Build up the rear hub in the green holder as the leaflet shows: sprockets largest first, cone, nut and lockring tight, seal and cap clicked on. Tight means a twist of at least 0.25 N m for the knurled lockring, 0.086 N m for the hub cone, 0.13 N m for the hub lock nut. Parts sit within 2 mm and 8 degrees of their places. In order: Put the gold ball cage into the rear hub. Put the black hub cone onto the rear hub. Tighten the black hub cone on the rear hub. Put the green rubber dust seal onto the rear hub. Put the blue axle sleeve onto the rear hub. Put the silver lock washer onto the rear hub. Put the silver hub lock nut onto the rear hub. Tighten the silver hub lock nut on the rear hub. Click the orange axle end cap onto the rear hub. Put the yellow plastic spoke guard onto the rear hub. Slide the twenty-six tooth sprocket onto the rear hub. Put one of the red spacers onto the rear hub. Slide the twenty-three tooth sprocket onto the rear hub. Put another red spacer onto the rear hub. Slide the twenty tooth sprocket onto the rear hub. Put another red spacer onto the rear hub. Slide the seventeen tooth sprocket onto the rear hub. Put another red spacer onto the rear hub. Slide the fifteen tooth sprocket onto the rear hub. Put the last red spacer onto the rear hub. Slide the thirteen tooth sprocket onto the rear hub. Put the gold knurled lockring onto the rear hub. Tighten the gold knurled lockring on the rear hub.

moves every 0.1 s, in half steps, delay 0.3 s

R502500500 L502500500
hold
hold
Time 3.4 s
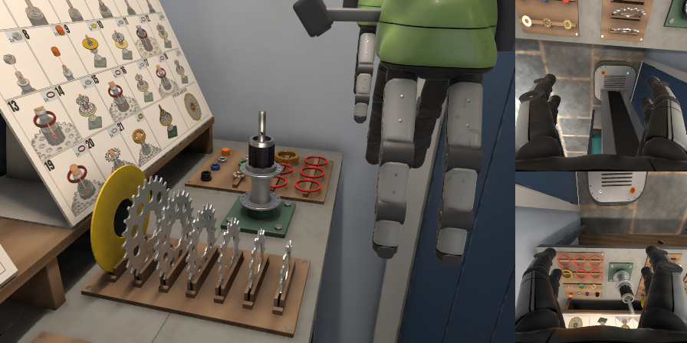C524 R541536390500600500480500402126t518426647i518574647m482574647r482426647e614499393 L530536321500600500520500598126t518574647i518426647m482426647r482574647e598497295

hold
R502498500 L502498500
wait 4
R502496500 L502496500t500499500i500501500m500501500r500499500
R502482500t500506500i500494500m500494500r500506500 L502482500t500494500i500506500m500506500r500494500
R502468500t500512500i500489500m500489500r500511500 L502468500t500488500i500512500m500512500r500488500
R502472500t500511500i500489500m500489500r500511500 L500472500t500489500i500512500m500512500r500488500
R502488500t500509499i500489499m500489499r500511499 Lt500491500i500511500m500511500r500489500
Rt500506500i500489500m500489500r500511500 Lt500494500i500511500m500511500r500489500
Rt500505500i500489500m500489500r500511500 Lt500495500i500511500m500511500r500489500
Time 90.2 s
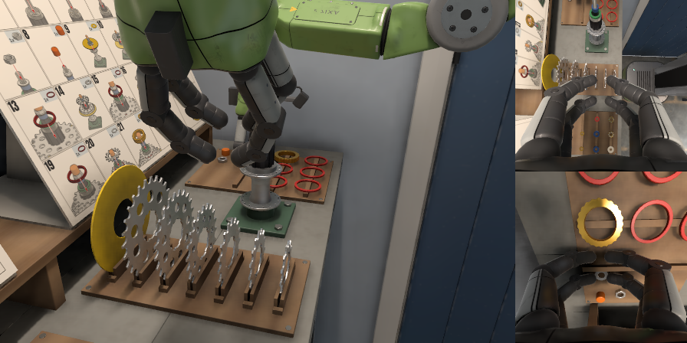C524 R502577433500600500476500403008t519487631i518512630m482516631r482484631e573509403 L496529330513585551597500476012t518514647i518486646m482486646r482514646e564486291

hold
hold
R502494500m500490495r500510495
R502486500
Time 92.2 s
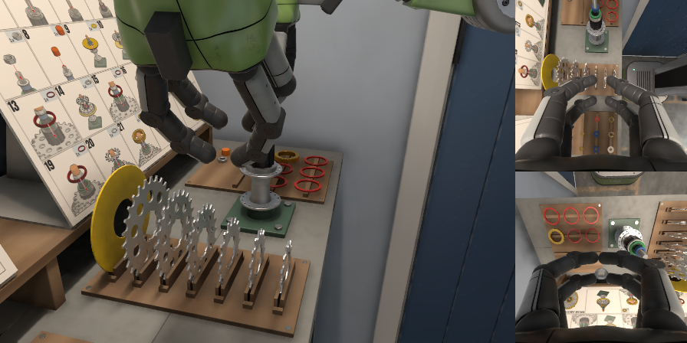C524 R507535390500600501476501403000t519489628i518505626m482515631r482485631e578501387 L496529330513585551597500476012t518514647i518486646m482486646r482514646e564486291

R505508466
Re514468499
R502498500
hold
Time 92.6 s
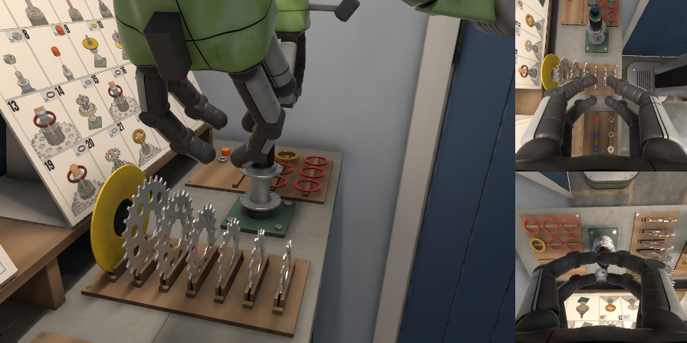C524 R508538379500600501476501403000t519489628i518505626m482515631r482485631e579503382 L495529330513585551597500476012t518514647i518486646m482486646r482514646e564486291

hold
R500500502
hold
R500502502e498498502
R502506502e500498502
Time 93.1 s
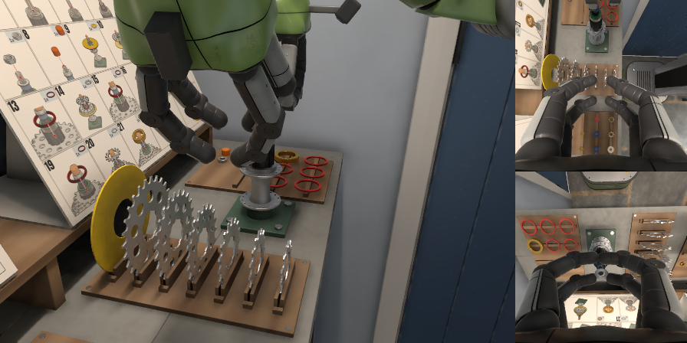C524 R508538379500600500476500403000t519489628i518505626m482515631r482485631e579503382 L495529330513585551597500476012t518514647i518486646m482486646r482514646e564486291

R502508502e500500502
R502508502e500502502
R502514502e502506502
R504522499e504510501
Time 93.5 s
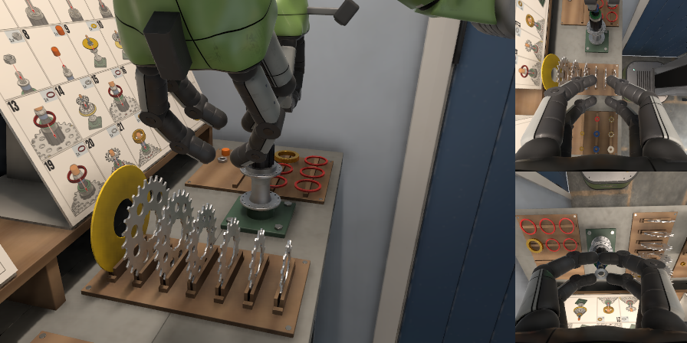C524 R507539379500600500476500403000t519489628i518505626m482515631r482485631e580503382 L495529330513585551597500476012t518514647i518486646m482486646r482514646e564485291

R504520499e504508501
R504510499i500501500e502502502
Rt500497501i500505502m500495497r500505497e500500502
R504498501t500491502i500513504m500503499r500497499
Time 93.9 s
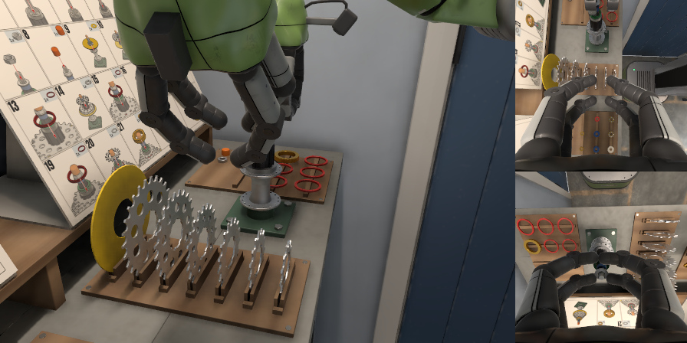C524 R507542379500600500476500403000t519489628i518505626m482515631r482485631e580504382 L495529330513585551597500476012t518514647i518486646m482486646r482514646e564486291

Rt500488503i500517504m500508500r500492500
Rt500490502m500509500r500491500
Ri500509501
Rr500497500
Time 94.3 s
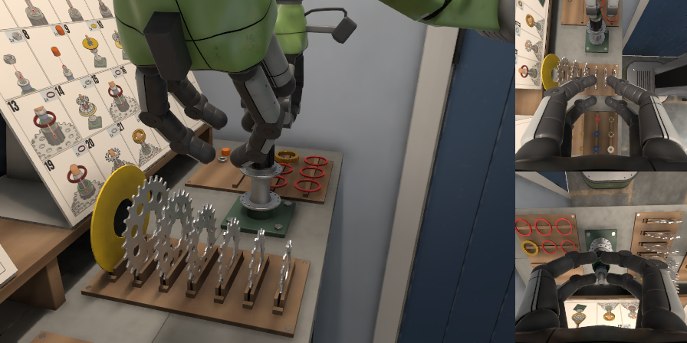C524 R507543379500600500476500403012t519484630i518512629m482515630r482485630e581504382 L495529330513585551597500476012t518514647i518486646m482486646r482514646e564486291

Rm500501500
R502498500
R502494500
R499472504
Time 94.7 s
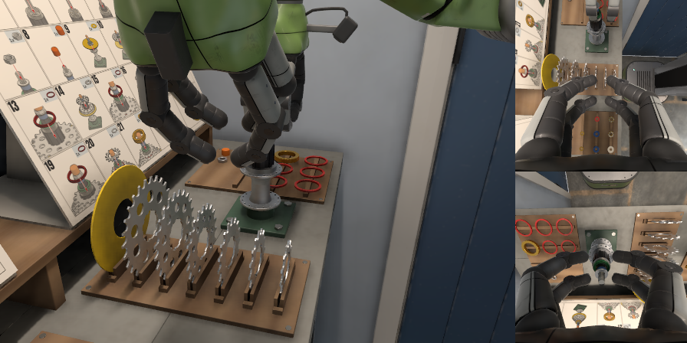C524 R507543379500600500476500403031t519476631i518523631m482524630r482477630e581504382 L495529330513585551597500476012t518514647i518486646m482486646r482514646e564486291

R495452513500502500500
R482452532500506500500
R472468553500510500500t500504499i500497500m500497500r500503500
R461486576500512500500t500503499i500497499m500498499r500502499
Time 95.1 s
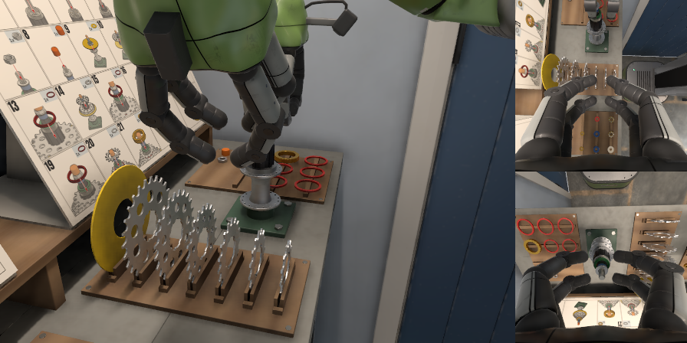C524 R507538380500600500475500403031t519476631i518524631m482524630r482477630e579501383 L495529330513585551597500476012t518514647i518486646m482486646r482514646e564486291

R457502589500512500500t500504498i500494498m500495498r500505498
R460524594500512502500t500499500i500499500m500499500r500501500
R470540592500514502500t500501499i500497499m500497499r500503499
R478552590500514502500t500500501i500501501m500500501r500500501
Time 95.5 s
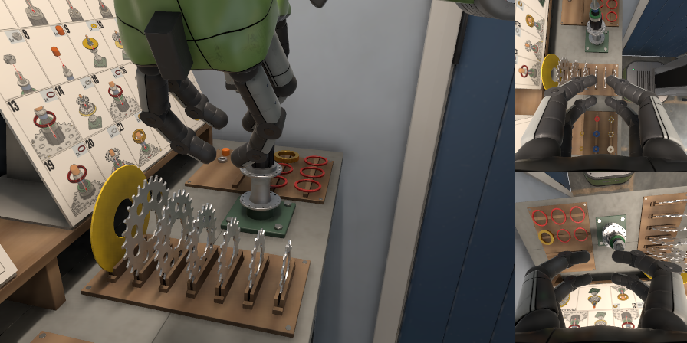C524 R499535394501600500468500405025t519479630i518521630m482521630r482479630e572497388 L495529330512585551597500476012t518514647i518486646m482486646r482514646e564486291

R481556588500512502500i500498500m500498500r500501500
R482564581500512502500t500503500i500495499m500495499r500505499
R485574575503512504500t500500501i500501501m500500501r500499501
R488586558503510504500i500502501
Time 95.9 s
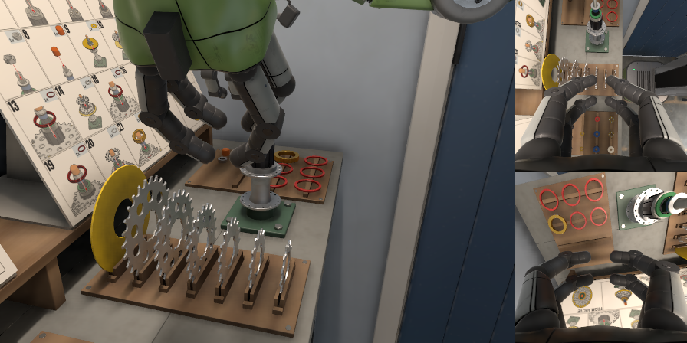C524 R493546415501600499459500409023t519480630i518519630m482519630r482481630e566500396 L496529330512585551597500476012t518514647i518486646m482486646r482514646e564486291

R492594539501508504500t500499500r500497501
R494584522501508504500
R498568511m500501500
R501538504
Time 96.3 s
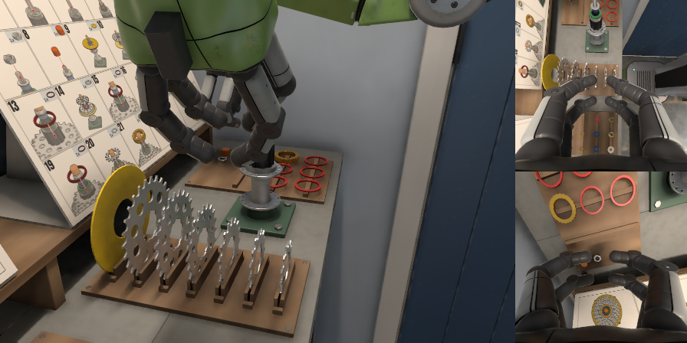C524 R490561425501600499453500412023t519480631i518519631m482519631r482480630e564501401 L495529330512585551597500476012t518514647i518486646m482486646r482514646e564486291

R502514500500502502500
hold
hold
R502508498
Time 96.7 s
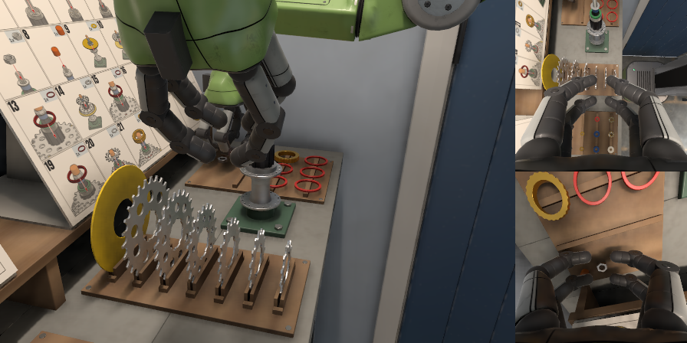C524 R490571427500600500451500413024t519480630i518520631m482520631r482480630e563502402 L495529330513585551597500476012t518514647i518486646m482486646r482514646e564486291

R502518498
R502524498502498500500
R502524498t500503500i500497500m500497500r500502500
R502516500t500505500i500495500m500495500r500505500
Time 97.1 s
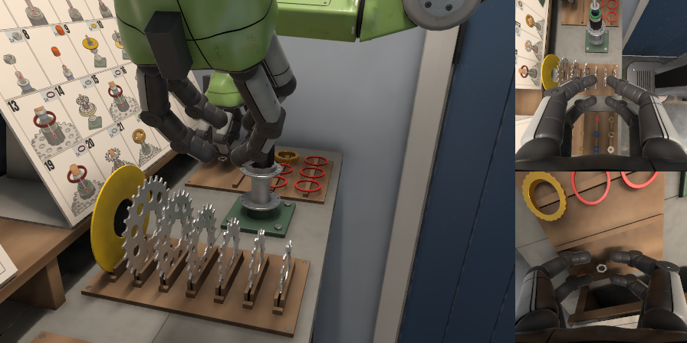C524 R490573426500600500451500413024t519480630i518520631m482520631r482480630e563502402 L496529330513585551597500476012t518514647i518486646m482486646r482514646e564486291

R504510499i500495500
R502502500t500503500i500495500m500495500r500505500
Rt500502500i500495500m500495500r500505500
Rt500502500m500499500r500500501
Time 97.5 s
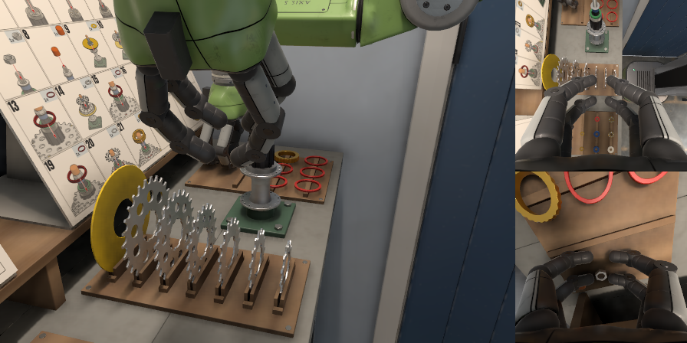C524 R490577426500600500451500413015t519485630i518515631m482516631r482484630e562502402 L495529330513585551597500476012t518514647i518486646m482486646r482514646e564486291

Rt500503500i500497500m500501500r500499500
Rt500499500i500499499m500498499r500502499
Rt500500499i500496498m500494497r500506497
Rt500501498i500496497m500493497r500507497
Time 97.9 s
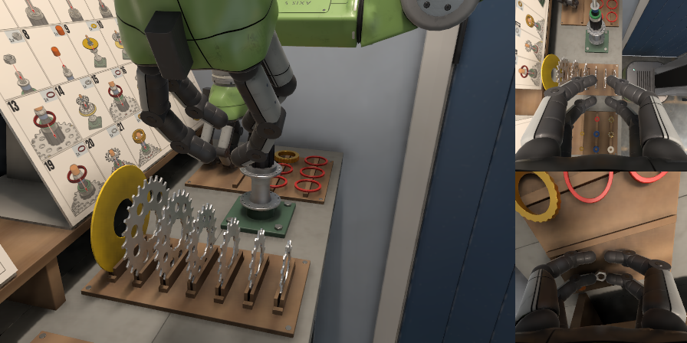C524 R490577426500600500451500413008t519487630i518511631m482515631r482484631e562502402 L496529330513585551597500476012t518514647i518486646m482486646r482514646e564486291

Ri500496498
Rm500493497r500507497
Rt500501500i500498499m500492497
R502498500t500501500i500498499m500492496r500508496
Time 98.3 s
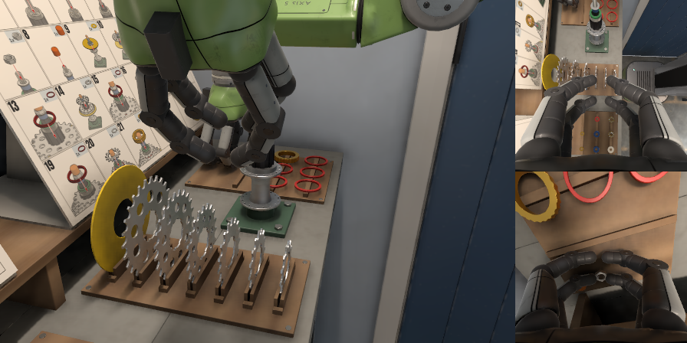C524 R490577426500600500451500413004t519488629i518508628m482514630r482485630e562502402 L495529330513585551597500476012t518514647i518486646m482486646r482514646e564486291

R502494500t500502500i500497499m500491496r500509496
R502486500500496500500t500502499i500497498m500490495r500510495
R505468503500476500500i500497498m500490495r500510495
R507448503500452500500t500502498i500497498m500489494r500511494
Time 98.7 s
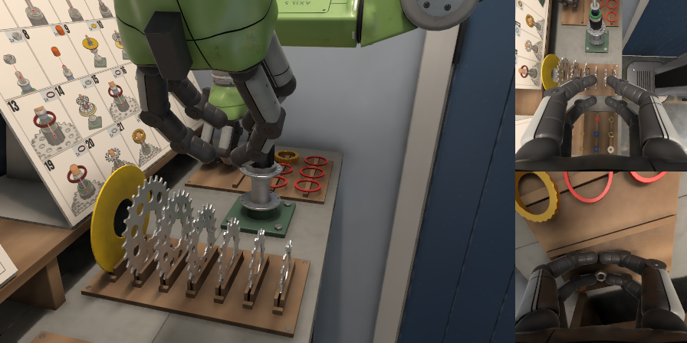C524 R490576426500600500451500413000t519489629i518505627m482513630r482486630e562502402 L495529330513585551597500476012t518514647i518486646m482486646r482514646e564486291

R510428498500432500500m500488494r500512494
R512420489500420500500m500489494
R513432485500426500500t500498501i500503502m500494497r500506497
R511456485500438498500t500496502i500505503m500497498r500503498
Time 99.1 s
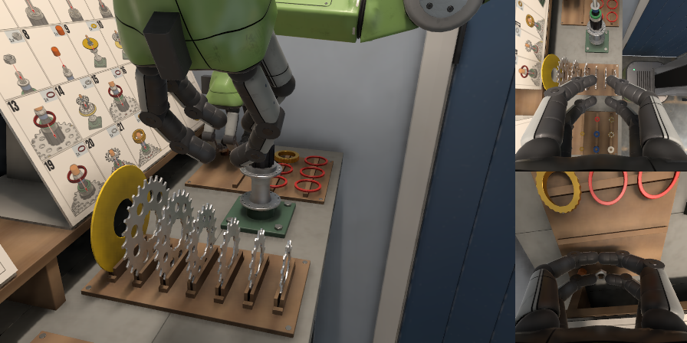C524 R491567427500600500478500402000t519491627i518504626m482513630r482486630e564502402 L495529330513585551597500476012t518514647i518486646m482486646r482514646e564486291

R507470486500432498500i500505503
R505472487500420498500t499500500i500501500m500493496r500507496
R506468480500418498500t500504498i500494496m500489494r500511494
R508464472502420500500t500506497i500492495m500488493r500513493
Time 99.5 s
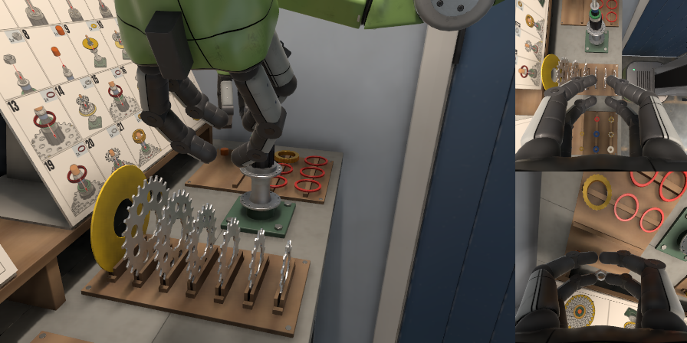C524 R492556423499600500535500406005t519487629i518508629m482513630r482486630e566501400 L496529330513585551597500476012t518514647i518486646m482486646r482514646e564486291

R512454459500410500500t500504498
R513444446500398500500i500497498
R512440440500394498500t500498501i500502502m500493497r500507497
R510444441502396498500t500496503i500506504m500497499r500503499
